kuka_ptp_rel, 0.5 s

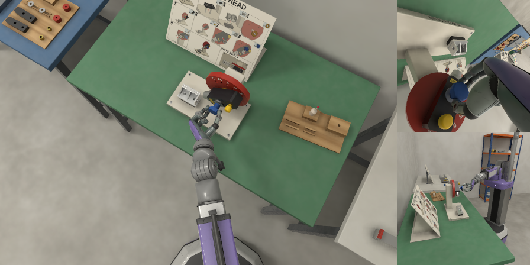R joints -16 88 18 155 19 89, 747 131 217, 91 -42 0, 35 76 -55, 35, tips 16 21 122, 23 72 123, 6 70 123, -8 29 65, -17 31 56. Torso joints 669. Base. Camera 391 129 1201, 27 4 -96, 11 -99 -1

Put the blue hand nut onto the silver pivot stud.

PTP_REL {A1 -0.71, A2 -0.02, A3 -8.6, A4 -1.81, A5 0.28, A6 1.94}
GRIP(47.9)
SET_thumb({thumb_x -0.2, thumb_y -9.7, thumb_z 0.5})
SET_index({index_x 0.0, index_y 10.6, index_z 0.6})
SET_middle({middle_x -0.2, middle_y 10.6, middle_z 0.7})
SET_ring({ring_x 0.0, ring_y 0.6, ring_z 4.9})
SET_little({little_x -0.8, little_y 0.0, little_z 3.1})
